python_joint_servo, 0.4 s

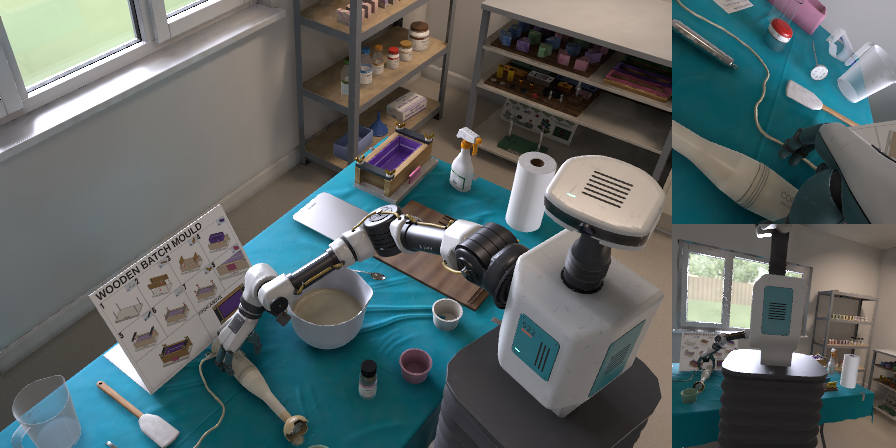R joints -12 62 84 72 -43 -15, 373 -568 76, -7 1 -100, 99 8 -7, 68, tips 15 6 125, 24 88 126, 6 88 125, -10 40 66, -22 39 60. Torso joints 407. Base. Camera 771 383 1434, -43 -60 -67, -81 58 0
arm.servo_j([-0.210, 1.085, 1.466, 1.262, -0.743, -0.257])
arm.gripper.move(0.068)
arm.move_thumb(0.015, 0.006, 0.125)
arm.move_index(0.024, 0.088, 0.126)
arm.move_middle(0.006, 0.088, 0.125)
arm.move_ring(-0.010, 0.040, 0.066)
arm.move_little(-0.022, 0.039, 0.060)
torso.move(0.407)
base.move(0.000, 0.000, 0.000)

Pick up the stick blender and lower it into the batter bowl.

arm.servo_j([-0.161, 1.025, 1.411, 1.239, -0.766, -0.316])
arm.move_thumb(0.015, 0.005, 0.125)
arm.move_ring(-0.010, 0.040, 0.067)
arm.move_little(-0.021, 0.039, 0.059)
